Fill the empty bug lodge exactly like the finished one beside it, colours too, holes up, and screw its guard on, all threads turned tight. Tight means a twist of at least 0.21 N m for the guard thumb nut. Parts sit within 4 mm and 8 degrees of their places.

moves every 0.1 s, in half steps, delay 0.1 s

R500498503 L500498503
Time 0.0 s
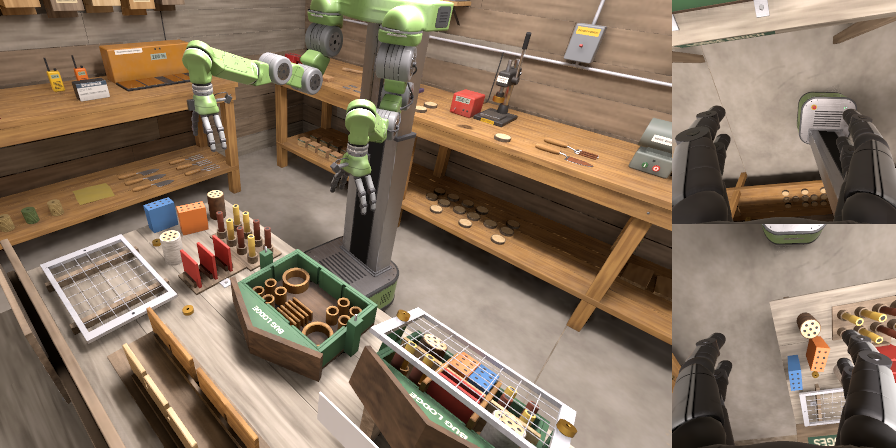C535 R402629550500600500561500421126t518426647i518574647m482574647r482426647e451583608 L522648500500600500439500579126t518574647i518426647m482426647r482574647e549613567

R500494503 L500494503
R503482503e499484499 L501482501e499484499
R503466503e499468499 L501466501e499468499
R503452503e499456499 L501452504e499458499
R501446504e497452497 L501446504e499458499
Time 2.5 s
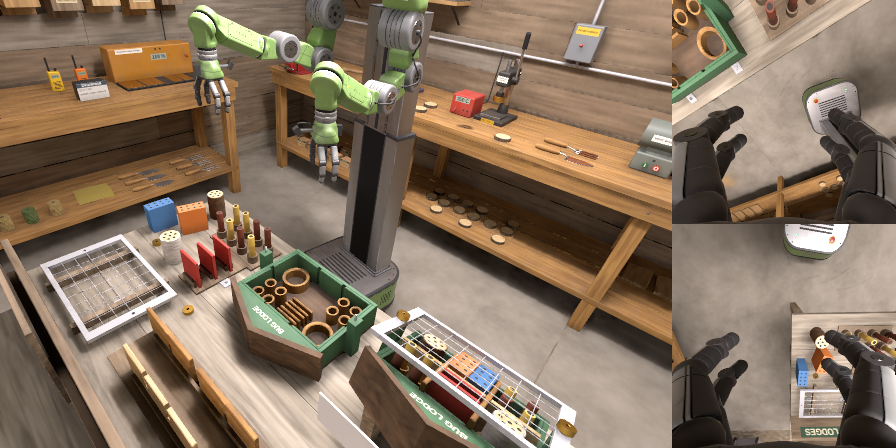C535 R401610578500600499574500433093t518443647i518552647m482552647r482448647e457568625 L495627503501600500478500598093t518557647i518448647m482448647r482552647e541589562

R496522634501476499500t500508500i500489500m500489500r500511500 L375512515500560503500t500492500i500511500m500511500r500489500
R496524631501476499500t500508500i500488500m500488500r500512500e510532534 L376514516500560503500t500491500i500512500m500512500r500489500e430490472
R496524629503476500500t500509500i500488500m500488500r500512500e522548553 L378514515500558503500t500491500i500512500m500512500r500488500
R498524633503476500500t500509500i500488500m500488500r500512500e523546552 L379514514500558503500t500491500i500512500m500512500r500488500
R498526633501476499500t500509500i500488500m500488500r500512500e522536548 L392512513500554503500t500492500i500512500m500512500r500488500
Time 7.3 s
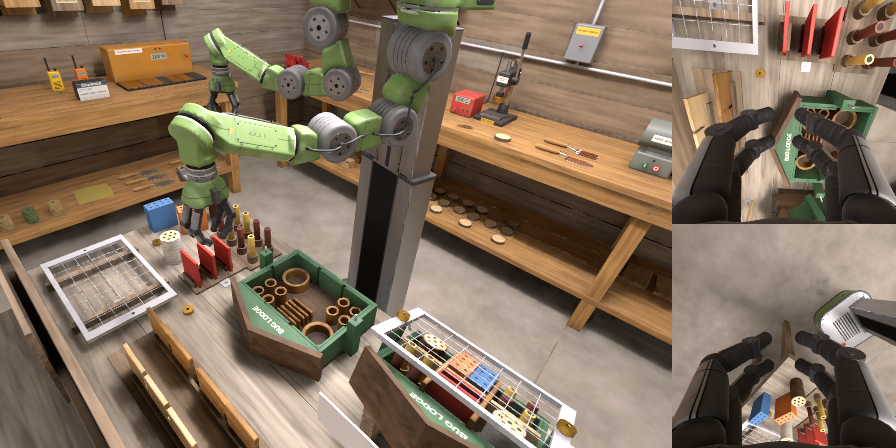C535 R402629604501600500600499492025t518479646i518521647m482521647r482480647e471586581 L436633422500600500565500576021t518519646i518482646m482482646r482518647e503585462

B541557493
B540555493
B538552494
B536550494
B534546494
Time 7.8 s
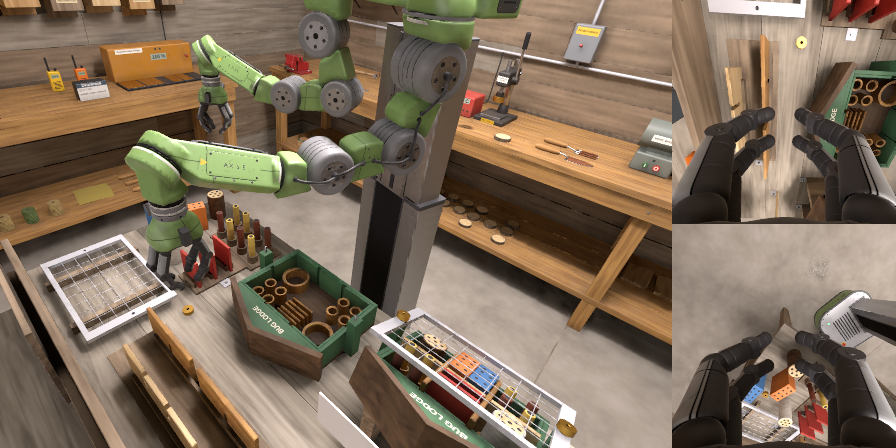C535 R403629571501600500599499489025t518479646i518521647m482521647r482480647e471586545 L432634388500600500567500574021t518519646i518482646m482482646r482518647e500585426

B531543494
B527538495
B524534496
B521529497
B517523497
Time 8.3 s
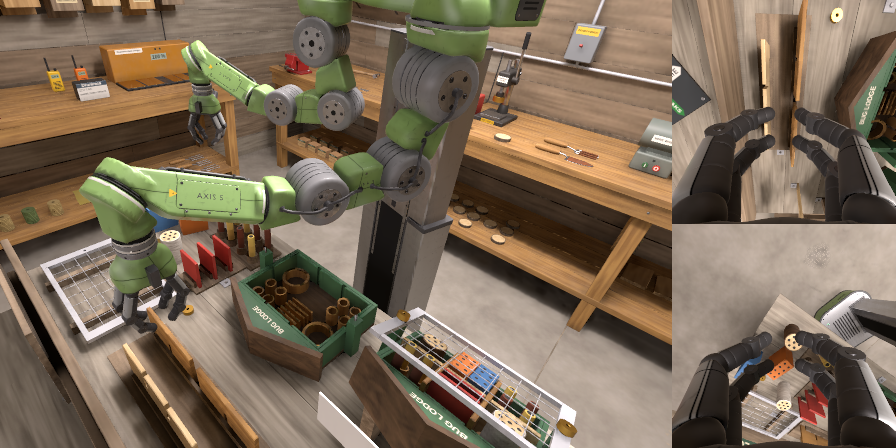C535 R403629548501600500599500487025t518479646i518521647m482521647r482480647e471586519 L429634364500600500569500573021t518519646i518482646m482482646r482518647e497585400

B513518498
B508512499
B504507499
hold
hold
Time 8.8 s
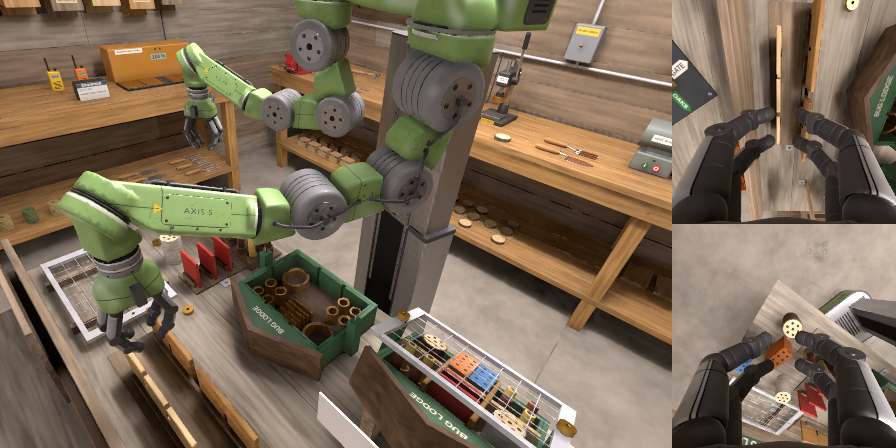C535 R403629540501600500599500487025t518479646i518521647m482521647r482480647e470586509 L427634356500600500569500572021t518519646i518482646m482482646r482518647e496585390

hold
hold
hold
hold
hold
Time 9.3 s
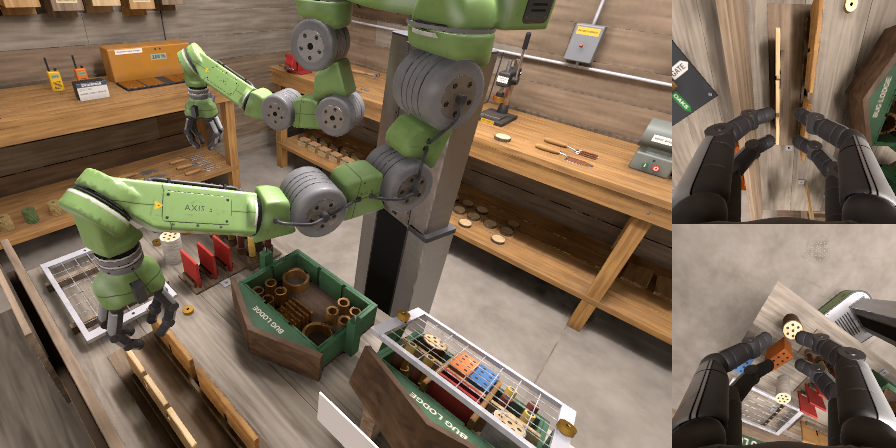C535 R402629540501600500599499487025t518479646i518521647m482521647r482480647e470586509 L427633356500600500569500572021t518519646i518482646m482482646r482518647e495585390

hold
hold
hold
L501508499
L502524496
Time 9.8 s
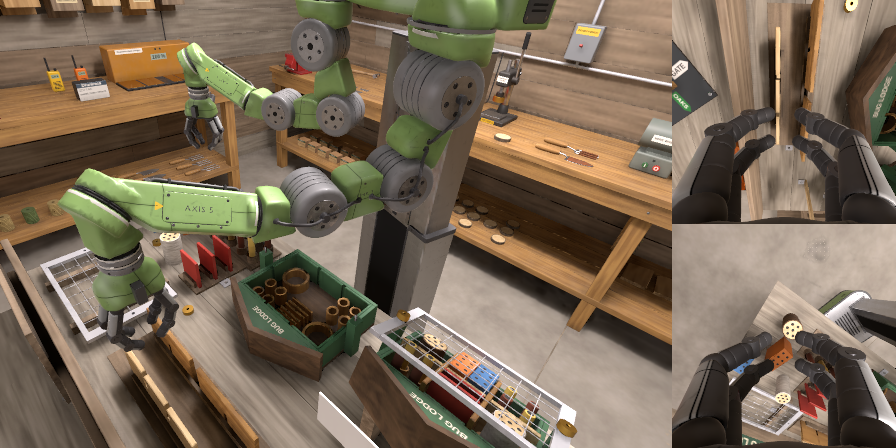C535 R403629540501600500599499486025t518479646i518521647m482521647r482480647e470586509 L427633356500600500569500572021t518519646i518482646m482482646r482518647e496585390

L500546494
L499566490
L498586489
L498598489
L498594491
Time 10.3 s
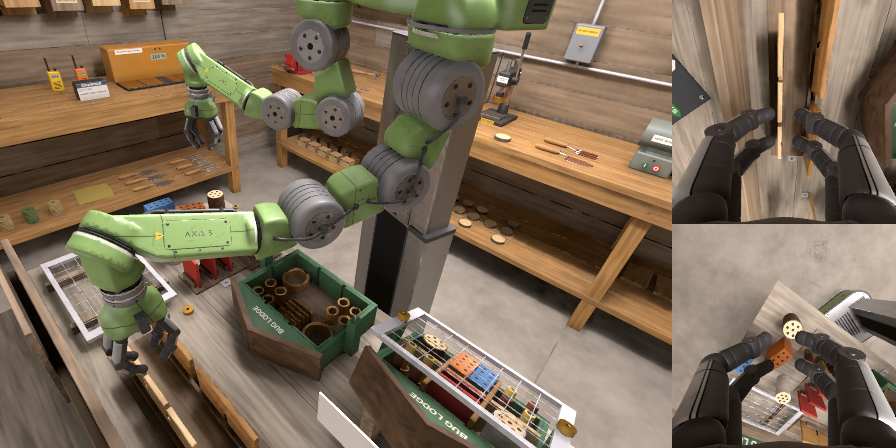C535 R402629540501600500599499487025t518479646i518521647m482521647r482480647e470586509 L426650354501600500569499572021t518519646i518482646m482482646r482518647e495591389

L499578493
L502554496
L504534499
hold
L503502500
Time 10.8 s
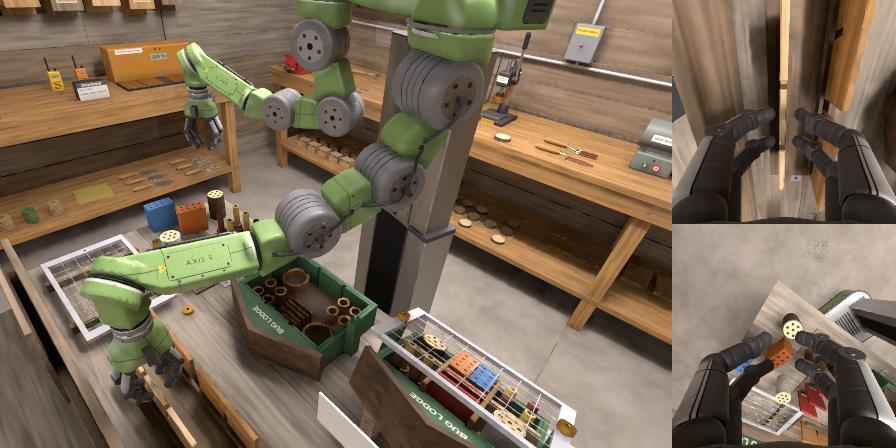C535 R402629540501600500599499487025t518479646i518521647m482521647r482480647e470586509 L426666353500600500569500572021t518519646i518482646m482482646r482518647e494595388

hold
hold
hold
L501512499
L501526499
L501534499
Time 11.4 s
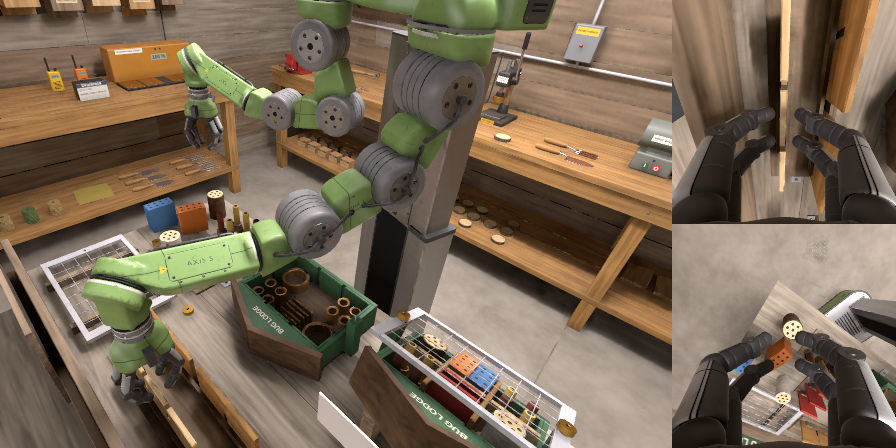C535 R402629540501600500599499487025t518479646i518521647m482521647r482480647e470586509 L425667353500600500569500572021t518519646i518482646m482482646r482518647e494596388

L501530499
L503518500
hold
hold
Lt500497500i500502500m500502500r500497500
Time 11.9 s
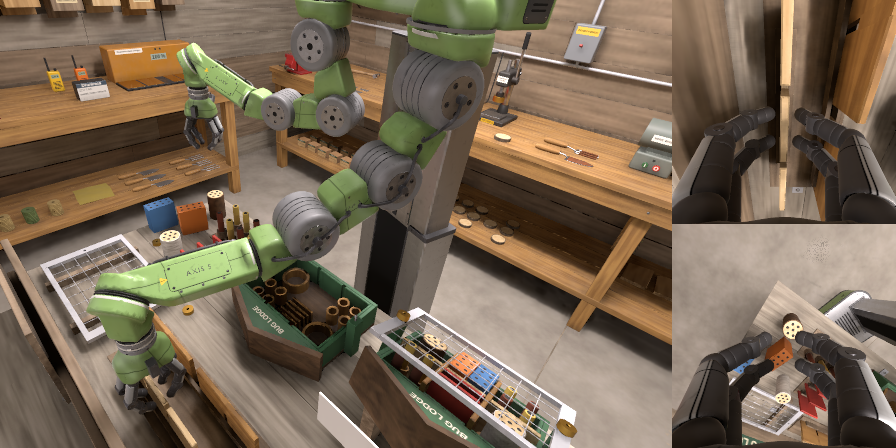C535 R402629540501600500599499487025t518479646i518521647m482521647r482480647e470586509 L425674353500600500569500572021t518519646i518482646m482482646r482518647e493596387

Lt500495500i500504500m500504500r500495500
Lt500495500i500504500m500504500r500495500
Lt500495500i500504500m500504500r500495500
Lt500495500i500504500m500504500r500495500
Lt500495500i500504500m500504500r500495500
